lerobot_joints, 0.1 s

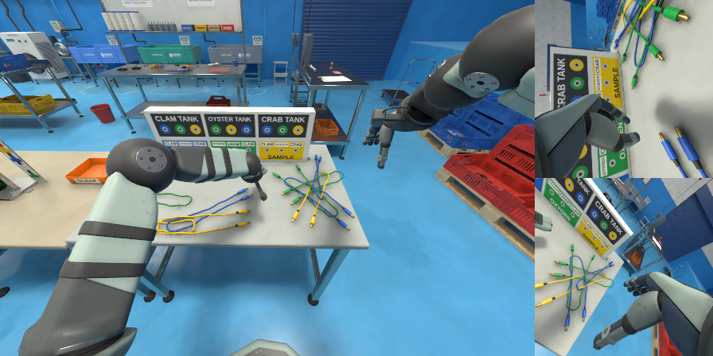R joints 153 30 57 88 71 -23 -35, 526 -205 1129, 0 0 -100, 100 0 0, 81, tips 13 -10 103, 18 89 104, 3 90 105, -11 90 102. L joints 121 7 40 81 40 13 -55, 665 126 887, 31 47 -83, -86 51 -4, 10, tips 12 -23 105, 13 -55 106, 5 -36 63, -9 -34 55. Torso joints 627. Base. Head 7 41. Camera 135 9 1368, 74 9 -66, 12 -99 0
{"right_j1.pos": 152.8, "right_j2.pos": 30.4, "right_j3.pos": 57.0, "right_j4.pos": 88.0, "right_j5.pos": 71.5, "right_j6.pos": -22.6, "right_j7.pos": -35.2, "right_grip.pos": 100, "right_thumb_x.pos": 12.5, "right_thumb_y.pos": -10.3, "right_thumb_z.pos": 103.3, "right_index_x.pos": 17.8, "right_index_y.pos": 89.0, "right_index_z.pos": 104.3, "right_middle_x.pos": 3.3, "right_middle_y.pos": 89.6, "right_middle_z.pos": 105.3, "right_ring_x.pos": -10.6, "right_ring_y.pos": 89.9, "right_ring_z.pos": 102.2, "left_j1.pos": 121.3, "left_j2.pos": 7.0, "left_j3.pos": 40.0, "left_j4.pos": 81.2, "left_j5.pos": 40.0, "left_j6.pos": 12.6, "left_j7.pos": -55.4, "left_grip.pos": 12, "left_thumb_x.pos": 12.2, "left_thumb_y.pos": -23.1, "left_thumb_z.pos": 104.6, "left_index_x.pos": 12.5, "left_index_y.pos": -54.8, "left_index_z.pos": 105.6, "left_middle_x.pos": 5.3, "left_middle_y.pos": -36.4, "left_middle_z.pos": 62.6, "left_ring_x.pos": -8.7, "left_ring_y.pos": -33.9, "left_ring_z.pos": 55.4, "t1.pos": 626.7, "forward.pos": 0.0, "left.pos": 0.0, "turn_left.pos": 0.0, "pan.pos": 6.6, "tilt.pos": 41.4}

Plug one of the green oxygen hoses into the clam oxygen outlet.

{"right_j1.pos": 152.0, "right_j2.pos": 29.9, "right_j3.pos": 56.7, "right_j4.pos": 86.9, "right_j5.pos": 71.1, "right_j6.pos": -22.7, "right_j7.pos": -35.7, "right_grip.pos": 100, "right_thumb_x.pos": 12.5, "right_thumb_y.pos": -10.3, "right_thumb_z.pos": 103.3, "right_index_x.pos": 17.8, "right_index_y.pos": 89.0, "right_index_z.pos": 104.3, "right_middle_x.pos": 3.3, "right_middle_y.pos": 89.6, "right_middle_z.pos": 105.3, "right_ring_x.pos": -10.6, "right_ring_y.pos": 89.9, "right_ring_z.pos": 102.2, "left_j1.pos": 120.5, "left_j2.pos": 6.6, "left_j3.pos": 39.8, "left_j4.pos": 79.7, "left_j5.pos": 39.7, "left_j6.pos": 12.0, "left_j7.pos": -56.0, "left_grip.pos": 13, "left_thumb_x.pos": 12.2, "left_thumb_y.pos": -23.5, "left_thumb_z.pos": 104.9, "left_index_x.pos": 12.3, "left_index_y.pos": -55.3, "left_index_z.pos": 105.6, "left_middle_x.pos": 5.2, "left_middle_y.pos": -36.4, "left_middle_z.pos": 62.6, "left_ring_x.pos": -8.6, "left_ring_y.pos": -33.6, "left_ring_z.pos": 56.2, "t1.pos": 626.7, "forward.pos": 25.1, "left.pos": 4.9, "turn_left.pos": -2.8, "pan.pos": 6.6, "tilt.pos": 41.4}
